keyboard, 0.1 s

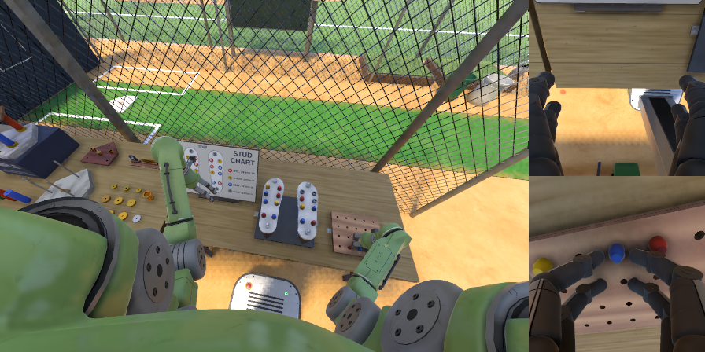R 459 873 203, 5 99 13, -94 0 33, 25, tips 18 -20 146, 18 21 146, -18 20 147, -18 -20 147. L -281 631 349, 0 100 0, 98 0 -18, 126, tips 18 74 147, 18 -74 147, -18 -74 147, -18 74 147. Base. Camera 917, 0 82 57, 100 0 0

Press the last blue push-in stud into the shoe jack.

-
